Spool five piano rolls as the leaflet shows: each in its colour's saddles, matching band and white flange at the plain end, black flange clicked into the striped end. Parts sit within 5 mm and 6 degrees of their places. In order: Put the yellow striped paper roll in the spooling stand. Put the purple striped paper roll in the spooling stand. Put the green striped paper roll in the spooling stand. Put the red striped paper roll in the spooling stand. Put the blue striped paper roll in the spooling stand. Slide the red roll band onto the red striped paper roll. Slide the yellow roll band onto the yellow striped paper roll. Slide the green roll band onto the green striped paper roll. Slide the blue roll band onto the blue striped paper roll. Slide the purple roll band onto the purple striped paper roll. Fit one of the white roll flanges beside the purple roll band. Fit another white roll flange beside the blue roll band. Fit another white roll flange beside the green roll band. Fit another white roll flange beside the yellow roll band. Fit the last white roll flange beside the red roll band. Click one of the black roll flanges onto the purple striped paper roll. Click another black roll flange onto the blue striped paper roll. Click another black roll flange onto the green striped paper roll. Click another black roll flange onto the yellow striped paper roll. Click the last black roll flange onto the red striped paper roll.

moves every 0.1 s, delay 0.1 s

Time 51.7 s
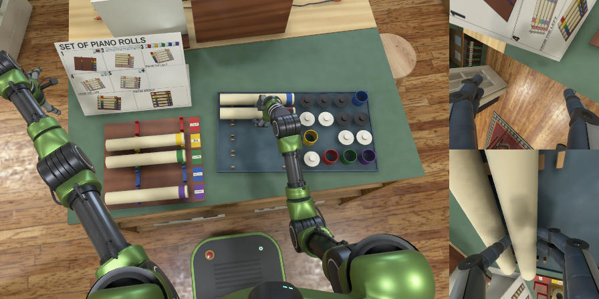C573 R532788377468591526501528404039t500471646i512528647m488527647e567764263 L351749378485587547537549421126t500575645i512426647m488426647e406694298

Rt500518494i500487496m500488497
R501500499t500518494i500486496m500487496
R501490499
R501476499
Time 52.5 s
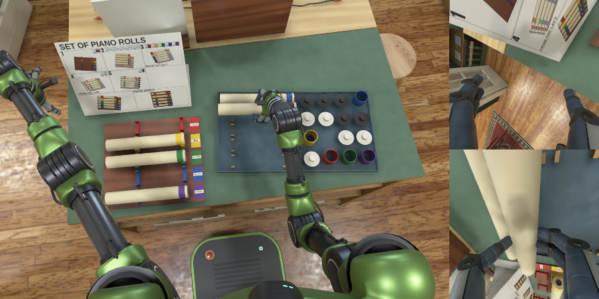C573 R530775377469592525502527404036t500474645i512527647m488525646e566763267 L351749378485587547537549421126t500575645i512426647m488426647e406694298

R426466491491495502500
R417477489490496502500
R413485487490497502500
R411490486490498503500
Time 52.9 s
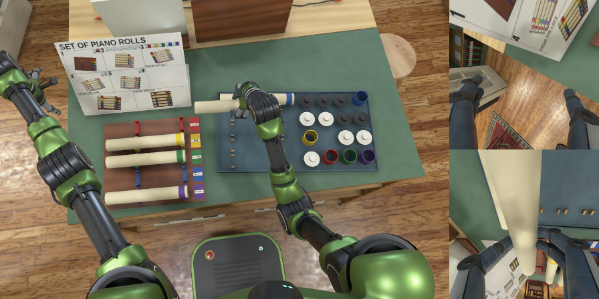C573 R507764374466593515506518402036t500474645i512527647m488525646e558758277 L351749379485587547537549421126t500575645i512426647m488426647e406694298

R411493486491500502500
R411496486492501501500
R410497489493502500500
R409498492495503499500
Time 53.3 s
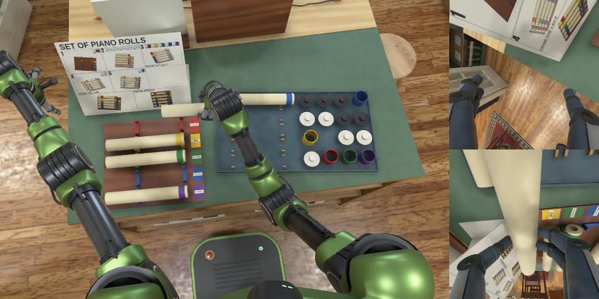C573 R478763370465594505506508400036t500474645i512527647m488525646e544751284 L351749379485587547537549421126t500575645i512426647m488426647e406694298

R409496496497503497500
R410496498499502496500
R412501494500499497500
R418510489499495498500
